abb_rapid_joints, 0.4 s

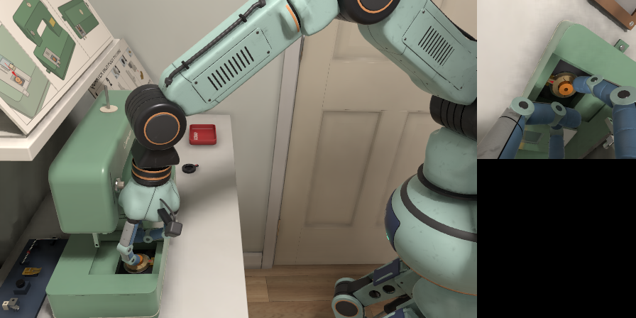R joints -36 43 76 -10 48 22, 499 368 97, 12 4 -99, 93 33 13, 37, tips 0 20 120, 26 15 146, -26 15 146. Torso joints 260. Base. Camera 226 794 576, 22 -83 -52, -96 -29 5
MoveAbsJ [-36.3,42.9,75.8,-9.6,47.8,22.1], vmax, fine, tool0;
g_MoveTo 36.9;
Set_thumb [0.0,19.6,119.6];
Set_index [26.1,14.9,146.4];
Set_middle [-25.6,14.9,146.5];
Set_torso [260.1];
Set_base [0.0,0.0,0.0];

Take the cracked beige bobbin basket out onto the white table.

MoveAbsJ [-36.1,44.6,75.4,-9.4,46.9,21.9], vmax, fine, tool0;
g_MoveTo 37.0;
Set_index [26.2,14.9,146.3];
Set_middle [-25.8,14.8,146.4];
Set_base [-0.2,0.1,0.0];
